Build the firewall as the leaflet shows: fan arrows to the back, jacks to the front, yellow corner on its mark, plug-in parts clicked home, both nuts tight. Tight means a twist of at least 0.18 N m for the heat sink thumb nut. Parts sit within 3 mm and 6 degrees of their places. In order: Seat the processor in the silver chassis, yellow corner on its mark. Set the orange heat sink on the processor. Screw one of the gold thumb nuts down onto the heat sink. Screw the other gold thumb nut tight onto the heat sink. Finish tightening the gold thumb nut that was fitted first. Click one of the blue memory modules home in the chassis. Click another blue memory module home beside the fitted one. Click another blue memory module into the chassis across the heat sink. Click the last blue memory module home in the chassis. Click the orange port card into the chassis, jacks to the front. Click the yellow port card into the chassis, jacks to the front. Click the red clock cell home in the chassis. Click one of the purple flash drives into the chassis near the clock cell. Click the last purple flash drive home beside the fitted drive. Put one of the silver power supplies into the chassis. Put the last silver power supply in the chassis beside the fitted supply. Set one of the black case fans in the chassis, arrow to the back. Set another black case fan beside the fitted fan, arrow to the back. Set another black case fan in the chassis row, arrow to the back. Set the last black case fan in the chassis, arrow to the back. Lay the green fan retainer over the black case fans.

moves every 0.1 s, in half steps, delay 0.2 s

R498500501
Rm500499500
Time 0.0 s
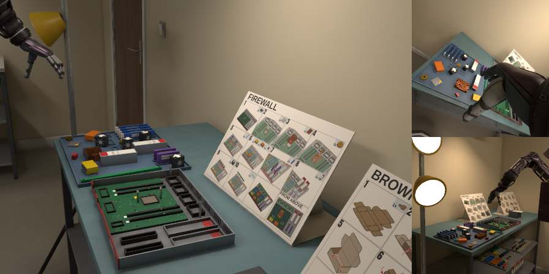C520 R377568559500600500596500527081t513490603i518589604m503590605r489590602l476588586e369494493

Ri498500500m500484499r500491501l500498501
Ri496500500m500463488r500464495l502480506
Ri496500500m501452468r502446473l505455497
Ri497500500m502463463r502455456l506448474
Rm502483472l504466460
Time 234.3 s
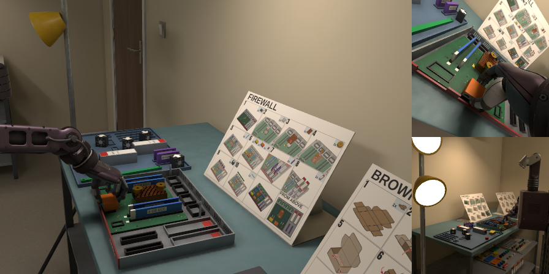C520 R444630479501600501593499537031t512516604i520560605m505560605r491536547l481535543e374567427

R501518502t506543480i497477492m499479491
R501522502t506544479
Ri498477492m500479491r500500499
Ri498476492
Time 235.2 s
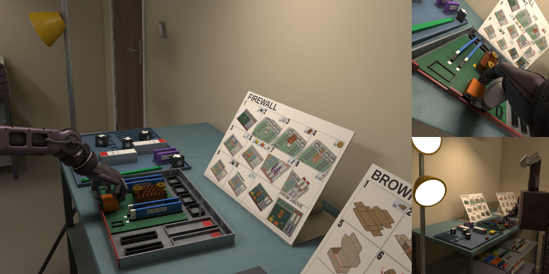C520 R444631479502600501593498537029t511517604i518559605m503559604r491536547l481535543e375568427

R500496500t504527491i500485496m502488496
R499490502t503524493i499487497m501489497
R499490502t502522494i499488497m500490497
R499492504500500500500t502520495i499489497m499491497
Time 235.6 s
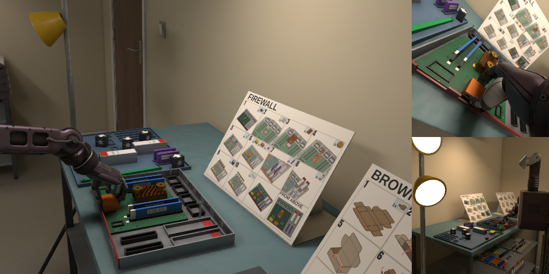C520 R444631479501600501593499537030t512517604i520559605m505560605r491536547l481535543e374567427

Rt501519495
Rt501518496i499490498m499492497
hold
R499494502t501509499i499495499m500496499
Rt500501500i500500499m501500500
R499496502t500498500i500502500m500502500
R499496502t500496500i500504500m500504500
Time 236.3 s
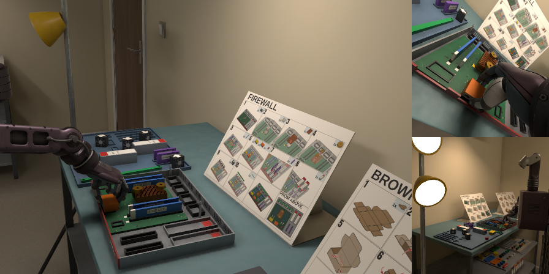C520 R444630479501600501593499537032t512515605i520559606m505560605r491536547l481535543e374566427

R499484502t500492499i500510500m500510500r500500501l500500501
R499460502t501494500m500508500r501497503l501498503
R497448505500496500500t500497500i500506500m500505500r500498505l500499503
R494454514500488500500r500499503l501498505e496470499
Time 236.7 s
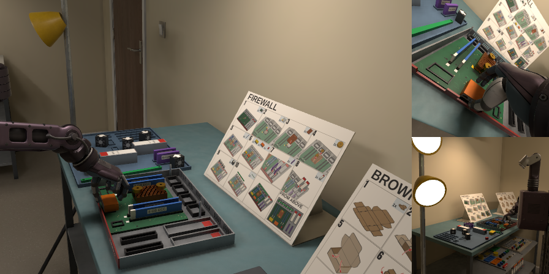C520 R444628479501600501593499537044t512510604i520566606m505567606r491536547l481535543e374565427

R487468527500478500500t500491500i500510500m500510500r500500502e502474501
R481478541500468500500t500491500r500501503e509476501
R477486549500462500500e518476505
R473492554500458500500r500501503l500500501e523480506
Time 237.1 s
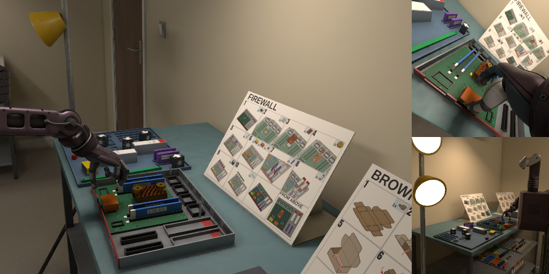C520 R442619482501600501589499546058t512504605i520575606m505574606r492534552l482533548e373559427

R473496556500458500500r500500502l500500501e527486506
R473496556500458500500e529488506
R473498556498460501500e533492507
R473498556500460500500
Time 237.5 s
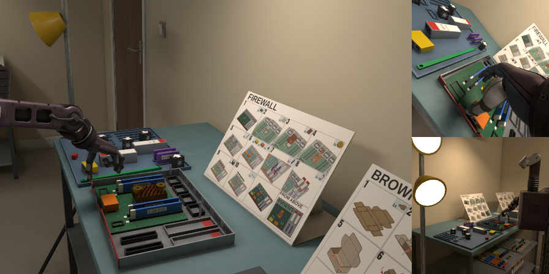C520 R437618493500600501571499570068t512499605i520579605m505579605r492534555l482533550e378555428

R473500556500458500500
R473500556500458500500
R471500557500460500500
R473500554500460500500
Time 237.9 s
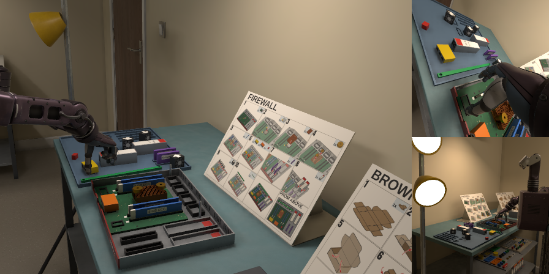C520 R432617504500600501548499588068t512499605i520579605m505579605r492534555l482533550e385553430

R473500554500460500500e547514517
R473500556500458500500e553518524
R473500556498460501500e556516525
R471500557498458501500
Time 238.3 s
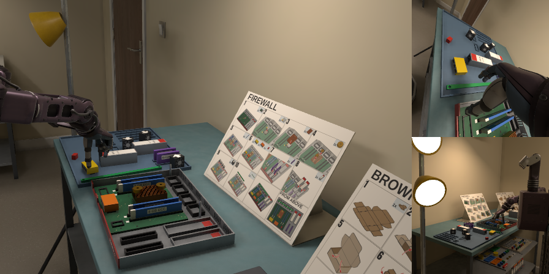C520 R427617514500600501522499598068t512499605i520579605m505579605r492534555l482533550e395554433

R473500554500460500500
R473500554501460502500
R473500554500460500500
R473500554500458500500
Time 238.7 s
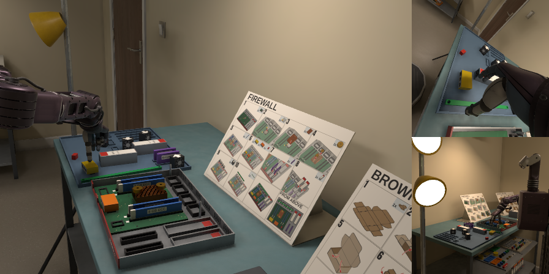C520 R421617525500600500492500600068t512499605i520579605m505579605r492534555l482533550e407558440

R473500554500460500500
R471500555500460500500
R470500559500462500500
R467500564500464500500
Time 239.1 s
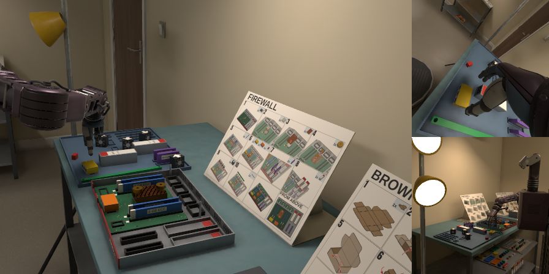C520 R416617536500600500464500593068t512499605i520579605m505579605r492534555l482533550e419561449

R462500574500474500500
R454500589
R449502599
R447504602e539516622
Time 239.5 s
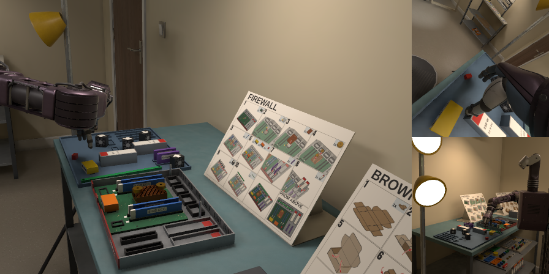C520 R409618550500600499444501583068t512499605i520579605m505579605r492534555l482533550e431565465

R454508589
R464512567
R477512541502500499500
R488506516
